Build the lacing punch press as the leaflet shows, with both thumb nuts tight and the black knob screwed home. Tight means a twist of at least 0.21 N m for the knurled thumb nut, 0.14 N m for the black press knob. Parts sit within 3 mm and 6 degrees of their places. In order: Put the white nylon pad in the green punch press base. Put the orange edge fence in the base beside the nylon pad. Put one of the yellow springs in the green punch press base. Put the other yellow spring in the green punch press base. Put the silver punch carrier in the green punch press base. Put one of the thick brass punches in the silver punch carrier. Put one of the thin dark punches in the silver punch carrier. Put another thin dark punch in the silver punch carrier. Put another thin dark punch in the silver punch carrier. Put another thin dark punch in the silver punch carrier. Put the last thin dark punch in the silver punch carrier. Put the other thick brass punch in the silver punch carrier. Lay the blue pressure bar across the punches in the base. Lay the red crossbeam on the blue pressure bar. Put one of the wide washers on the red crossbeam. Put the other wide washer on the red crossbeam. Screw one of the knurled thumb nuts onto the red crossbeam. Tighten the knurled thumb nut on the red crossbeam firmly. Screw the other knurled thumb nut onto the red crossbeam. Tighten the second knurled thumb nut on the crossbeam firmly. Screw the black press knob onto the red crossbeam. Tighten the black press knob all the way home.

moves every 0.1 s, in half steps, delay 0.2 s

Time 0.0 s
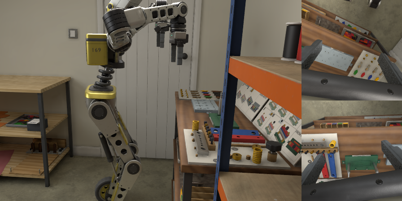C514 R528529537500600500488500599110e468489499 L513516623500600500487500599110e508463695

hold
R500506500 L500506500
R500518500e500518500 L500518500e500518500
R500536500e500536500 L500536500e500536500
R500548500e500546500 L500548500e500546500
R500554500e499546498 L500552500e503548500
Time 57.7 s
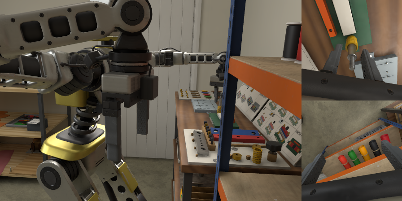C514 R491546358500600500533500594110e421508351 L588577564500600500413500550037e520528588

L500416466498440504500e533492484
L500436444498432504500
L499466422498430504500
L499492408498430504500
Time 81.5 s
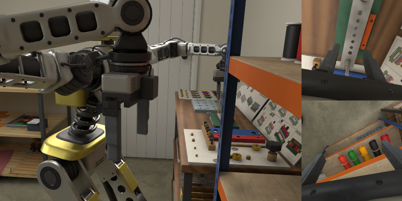C514 R491546358500600500533500594110e421508350 L584567540501600499600499491044e527515584

L440522418500506500495
L442536416498506501500
L443542418498506501495
L444544420498506501500e533484467
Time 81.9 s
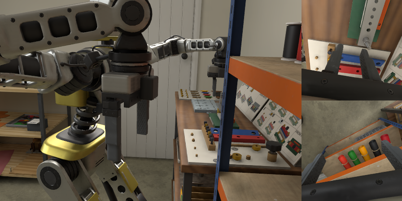C514 R491546358500600500533500594110e421508350 L573563525501600500599499486034e529513582

L448552429498506501497
L458564444500506500500
L475568464
L489558484498502501500
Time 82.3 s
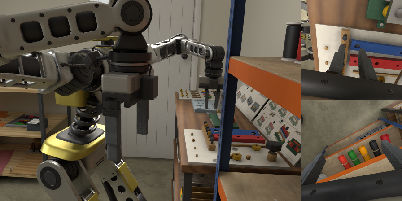C514 R491547358500600500533500594110e421508350 L561573508500600500598500482026e536510575

L497544495
L500534500
L500522500
L500510500
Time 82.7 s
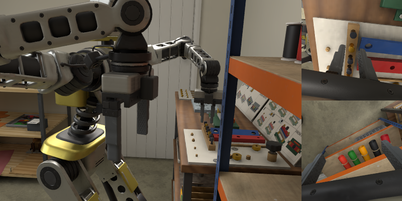C514 R491546358500600500533500594110e421508350 L558585503500600500598500480026e540513571

hold
hold
L500500500500500500474
hold
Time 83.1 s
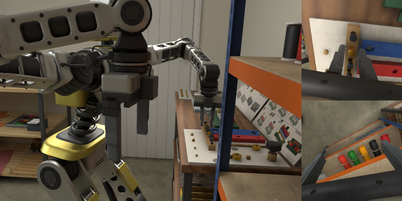C514 R491546358500600500533500594110e421508350 L558588503500600500598500480026e541514571

hold
hold
L500490500
L500474500
L503460505e491480504
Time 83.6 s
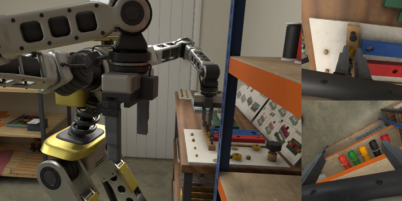C514 R491546358500600500533500594110e421508350 L558588503500600500598500480011e541514571

L510450510500498500500e487482509
L523446526500496500500e478488520
L544450549500494500500e471498528
L558452565500494500500e467506533
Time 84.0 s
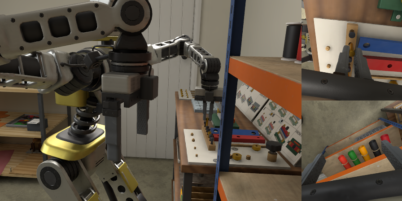C514 R491546358500600500533500594110e421508350 L559581504500600500598500480011e539511572

L562454571501494502500
L565452572503492500500
L565452572502492499500
L560468568502492499500
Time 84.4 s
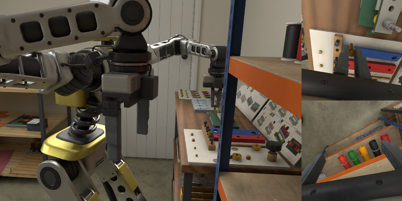C514 R491546358500600500533500594110e421508350 L570570517499600499599500484011e532512579

L552500561502492499500
L540526543502492499500
L520536522
L506530505
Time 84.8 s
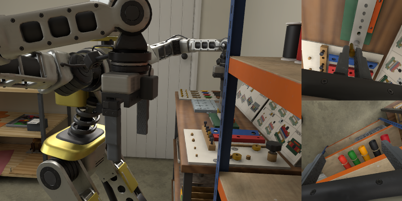C514 R491546358500600500533500594110e421508350 L583564531499600500600500490011e530513581

hold
hold
L500500500
hold
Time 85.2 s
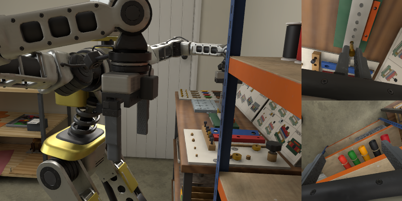C514 R491546358500600500533500594110e421508350 L585570534500600500600500492011e531514581

L500504500
L499512498499500498500
L499518498
L500518500
L502522499
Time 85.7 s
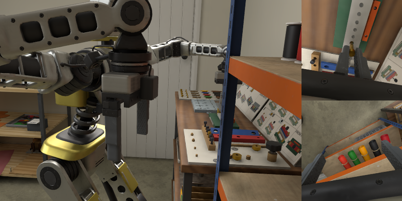C514 R491546358500600500533500594110e421508350 L585571534501600500600499492011e530515581

L502532499
L500534500
L500526500
L500516500
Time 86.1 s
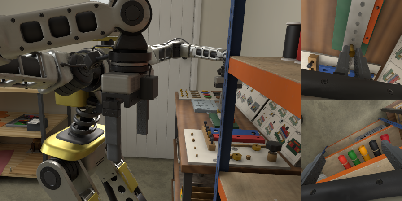C514 R491546358500600500533500594110e421508350 L585576533501600500600499492011e531516581

L500506500
hold
hold
L500500500500500500512
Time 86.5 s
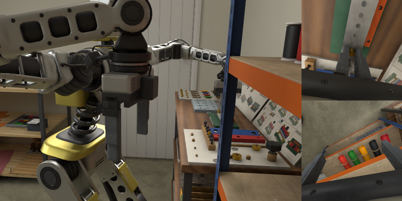C514 R491546358500600500533500594110e421508350 L585580533501600500600499492011e531517581

hold
hold
hold
L500490500e500488497
L500474500e499486498
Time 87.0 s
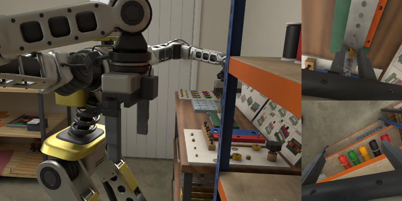C514 R491546358500600500533500594110e421508350 L585580533501600500600499492023e531517581

L499448498
L496426498500502500500
L484422487500506500500
L463438468501508502500
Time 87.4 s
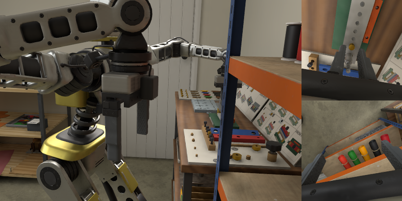C514 R491546358500600500533500594110e421508350 L585572533501600500600499492023e530515581

L445478453501508502500
L441524446501508502500
L438556446500508503503
L438566446498506501500
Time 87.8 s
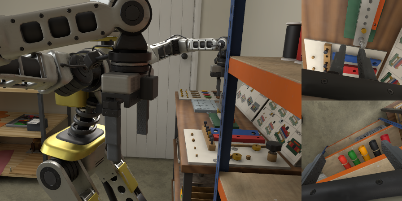C514 R491547358500600500533500594110e421508350 L576563526501600500599499487023e530512581

L442566448500506500500
L447562452500506500500e520498483
L458554461e519494485
L472544478498502501500e514502488
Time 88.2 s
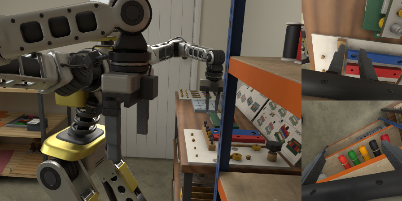C514 R491546358500600500533500594110e421508350 L564577515500600501598500482026e532514580

L489536491
L498530497
L500520500
L500508500
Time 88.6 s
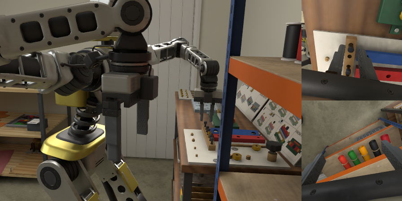C514 R491546358500600500533500594110e421508350 L559586510500600500598500480026e535514577

hold
hold
L500500500500502500474
hold
hold
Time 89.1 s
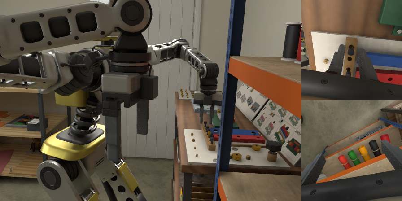C514 R491546358500600500533500594110e421508350 L559588510500600500598500480026e536515576

hold
L500492500
L500476500
L500460500500498500500
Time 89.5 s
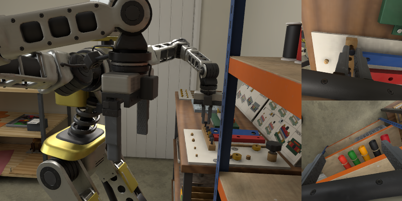C514 R491546358500600500533500594110e421508350 L559588510500600500598500480011e536515576

L501448502
L511438512500496500500
L527430528500494500500
L545438544500494500500
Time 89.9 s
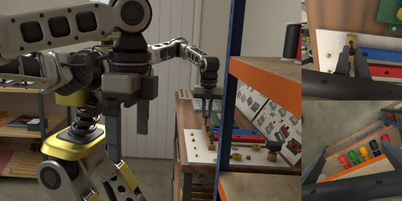C514 R491546358500600500533500594110e421508350 L559580510500600500598500480011e534514577

L560458561500494500500
L568474569500492500500
L572480572502492499500e490498507
L570488568502492499500
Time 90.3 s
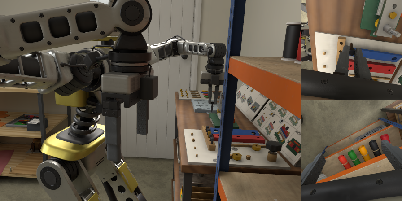C514 R491547358500600500533500594110e421508350 L568568519500600499599500485011e530514581

L565498565502492499500
L547512550502494499500
L526526526502496499500
L507526507
